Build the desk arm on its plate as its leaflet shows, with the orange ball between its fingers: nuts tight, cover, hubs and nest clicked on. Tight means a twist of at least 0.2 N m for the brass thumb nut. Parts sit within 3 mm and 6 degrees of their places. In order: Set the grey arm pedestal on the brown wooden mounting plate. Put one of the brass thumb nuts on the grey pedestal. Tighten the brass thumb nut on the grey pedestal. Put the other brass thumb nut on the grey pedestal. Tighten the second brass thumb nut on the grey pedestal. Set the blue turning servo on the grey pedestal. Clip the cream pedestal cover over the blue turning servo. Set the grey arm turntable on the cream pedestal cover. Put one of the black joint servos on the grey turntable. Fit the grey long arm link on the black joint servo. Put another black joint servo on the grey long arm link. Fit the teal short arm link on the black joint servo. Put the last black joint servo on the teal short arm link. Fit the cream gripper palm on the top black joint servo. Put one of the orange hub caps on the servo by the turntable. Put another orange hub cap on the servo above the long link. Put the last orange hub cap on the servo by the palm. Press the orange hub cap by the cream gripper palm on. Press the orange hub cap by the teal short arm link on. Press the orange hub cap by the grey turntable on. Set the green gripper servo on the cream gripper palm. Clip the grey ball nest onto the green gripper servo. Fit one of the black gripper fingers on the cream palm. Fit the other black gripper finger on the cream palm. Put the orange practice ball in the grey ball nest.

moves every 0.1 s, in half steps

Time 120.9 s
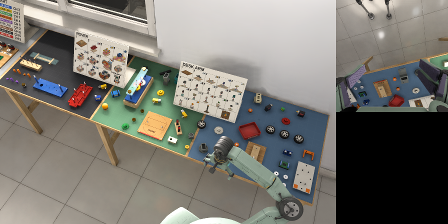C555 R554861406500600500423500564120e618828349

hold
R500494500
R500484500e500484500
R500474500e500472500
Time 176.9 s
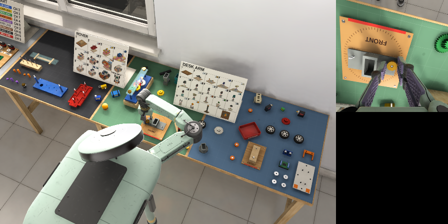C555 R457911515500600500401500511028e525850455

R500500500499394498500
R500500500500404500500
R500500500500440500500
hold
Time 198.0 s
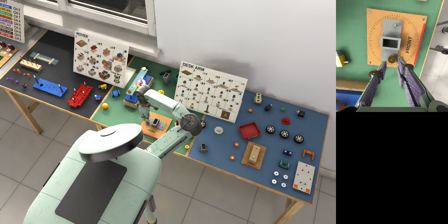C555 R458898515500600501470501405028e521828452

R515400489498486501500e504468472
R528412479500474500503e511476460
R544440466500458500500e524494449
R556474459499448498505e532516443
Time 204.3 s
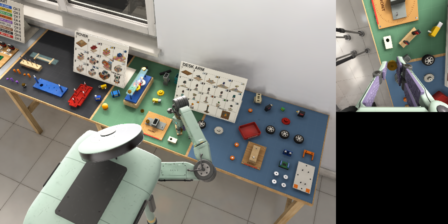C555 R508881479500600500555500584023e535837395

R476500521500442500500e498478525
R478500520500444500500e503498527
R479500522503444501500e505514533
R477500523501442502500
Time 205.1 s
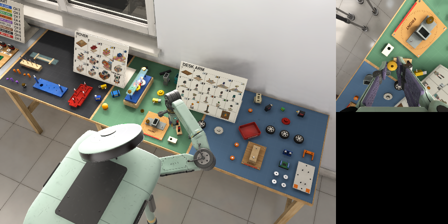C555 R498881489500600499470501596023e536834408

R478500520502442499500
R476500521500442500500
R477500523500444500500
R479500522500444500500e494484527
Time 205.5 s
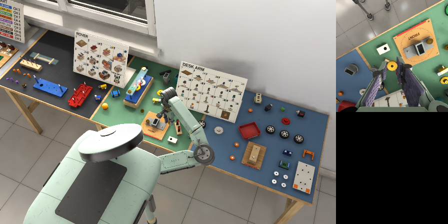C555 R493881493500600500433500574023e536837416

R478500520500444500500e492476523
R476498521502444499500e496498528
R476500521500442500500e498514536
R477500523500442500500e498516536
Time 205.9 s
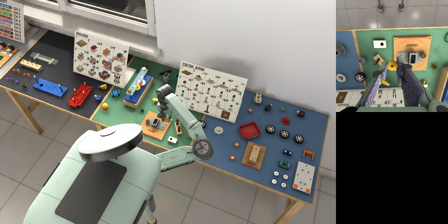C555 R488881498500600500408500539023e535835422

R477500523500442500500e497512534
R478502520500442500500
R478508520500444500500
R478532520502448499500
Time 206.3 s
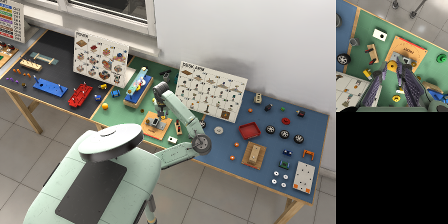C555 R483882503500600499400500496023e534838430

R481558517502454499500
R489574509501472502500
R495580504
R498572501500498500500
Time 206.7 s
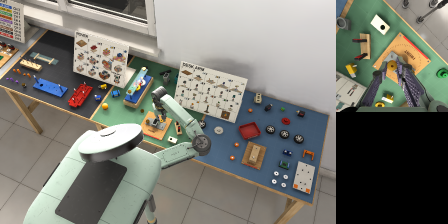C555 R480897505500600500404500473023e534847433

R500554500
R500528500
R502508499
hold
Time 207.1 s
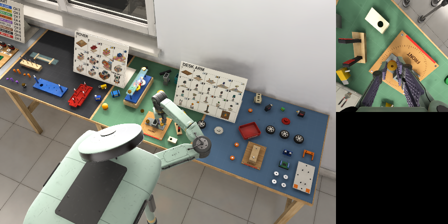C555 R480905505500600500404500473023e534851433

hold
hold
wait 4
R500510500
R500520500
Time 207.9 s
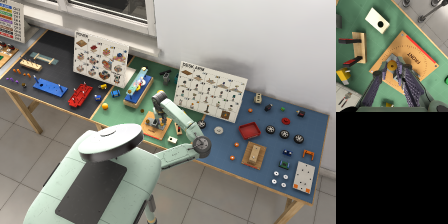C555 R481905505500600500404500473023e534851433

R498518501
R500514500
R500512500
R500512500
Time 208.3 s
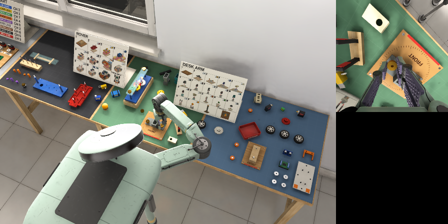C555 R480909505500600500404500473023e534853433

hold
hold
hold
R500506500
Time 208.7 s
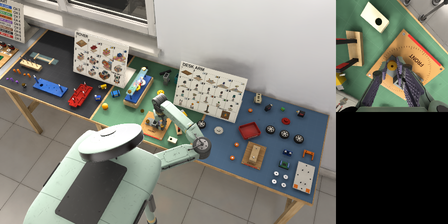C555 R480910505500600500404500473023e535853433

R500512500
R500510500
hold
hold
R499506498500542500500
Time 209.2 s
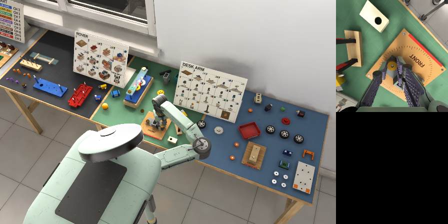C555 R480911505500600500404500473023e535854433

R499506498500586500500
R499506498500602500500
R499506498500604500500
R500506500500602500500e500504500
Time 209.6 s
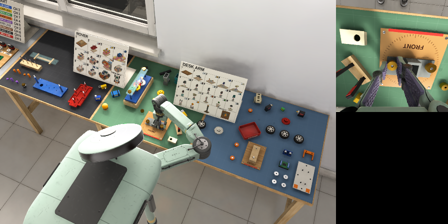C555 R480911505500600500409500542023e535852433

R500506500500604500500
R500504500500604500500
R500504500500606500500
R500504500501604502500
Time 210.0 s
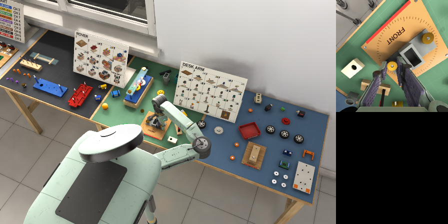C555 R480911505501600500465500594023e534852433

R500504500501604502500e501502497
R500504500500604500500
R500504500500604500500
R500504500500606500500
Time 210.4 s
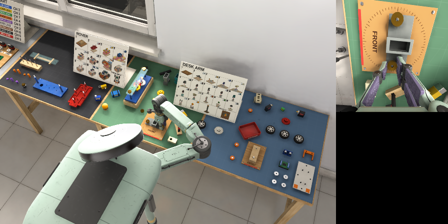C555 R480911505500600500541500591023e534851433

R500504500500602500500
R500504500500602500500
R502504499500604500500
R502504499500604500500e501502497
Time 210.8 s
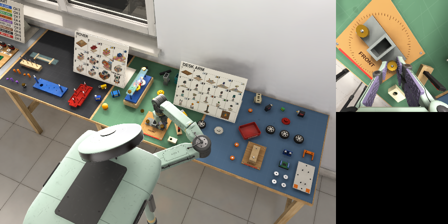C555 R480911505500600500593500537023e534848433

R502504499500604500500
R502504499500604500500
R502504499500606500500
R502504499500606500500
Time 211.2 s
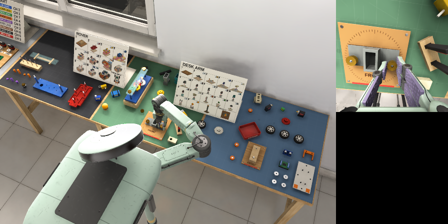C555 R480911505500600500592500460023e534847433

R502504499500604500500
R502504499500604500500
R502504499500604500500
R502504499501604502500e499496498
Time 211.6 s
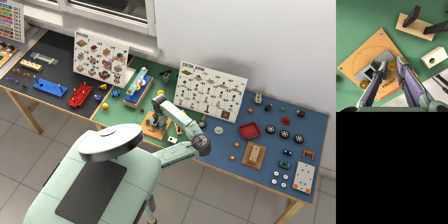C555 R480911505501600500537500407023e534844433

R502504499501604502500
R502504499500606500500
R502504499500598500500
R502504499500562500500
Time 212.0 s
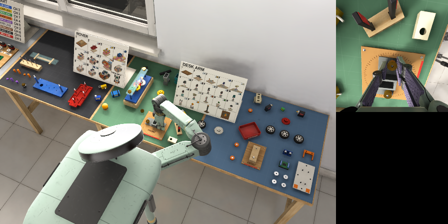C555 R480911505500600500463500407023e534842433

hold
hold
hold
R501504497500500500510
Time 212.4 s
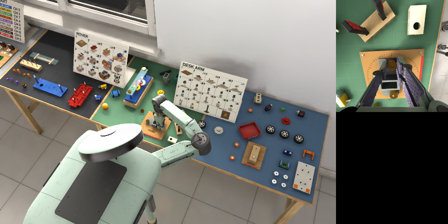C555 R480911505500600500455500411023e533841433

R501504497500502500505
R500502500
R501500502500500500500
R500498500
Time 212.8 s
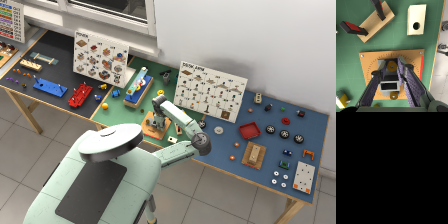C555 R481912505500600500454500411028e534842432

hold
R500496500500476500500
R500498500500434500500
R500500500500406500500e504518498
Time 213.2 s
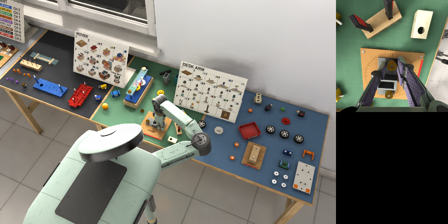C555 R480911505500600500476500403028e534842432

R500500500500396500500
R500500500500394500500
R500500500500394500500
R500500500500394500500
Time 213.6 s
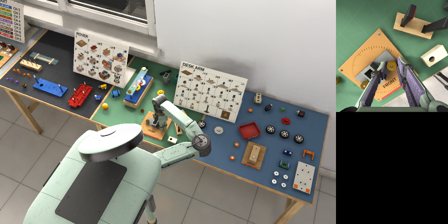C555 R480911505500600500551500414028e534845432

R500500500500394500500
R500500500502394499500e502516499
R500500500502394499500
R500502500500394500500
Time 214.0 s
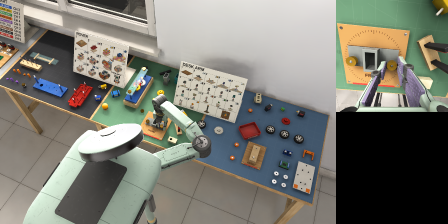C555 R480911505500600501597500477028e534848432

R500502500499396498500
R500500500500396500500
R500498500500396500500
R500500500500396500500e502516499
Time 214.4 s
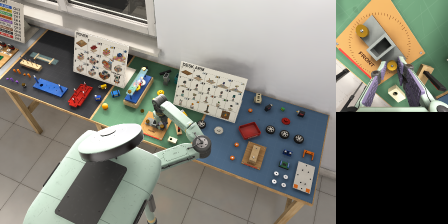C555 R480911505500600500584500554028e534849433

R500502500500396500500
R500500500500396500500
R500498500500396500500
R500500500500396500500
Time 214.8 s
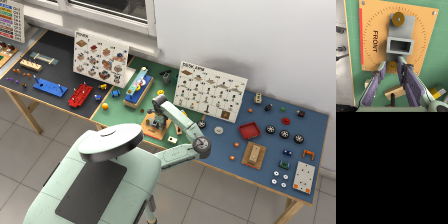C555 R480911505500600500520500598028e535851433

R500500500500396500500
R500500500500394500500
R500500500500396500500
R500500500500396500500
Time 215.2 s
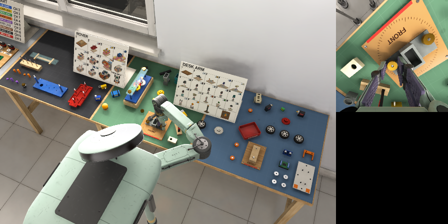C555 R481911505500600500445500584028e535852433

R500500500500394500500
R500502500500396500500e499512503
R500502500502394499500
R500500500502396499500
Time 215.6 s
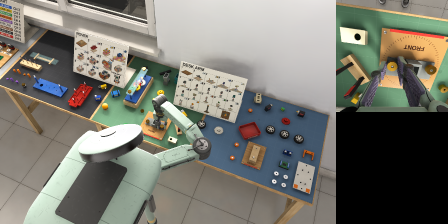C555 R480911505500600500402500520028e535854433

R500498500500394500500
R500500500500420500500
R498500501500460500500
R498500501500490500500
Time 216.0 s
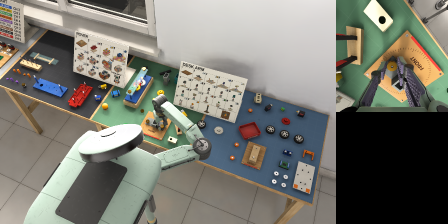C555 R480911505500600500407500464028e535855433

hold
hold
R498500501500500500486
hold
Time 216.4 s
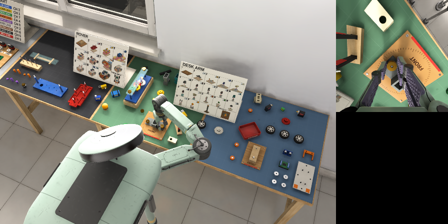C555 R480911505500600500407500463025e535855433

hold
hold
hold
hold
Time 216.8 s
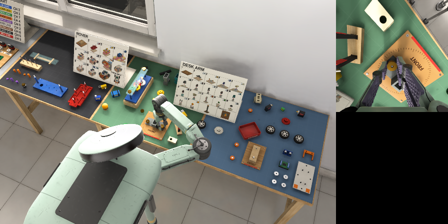C555 R480911505500600500407500463023e535854433

R498500501500508500500
R498500501500544500500
R498500501500584500500
R498500501500604500500e499500503
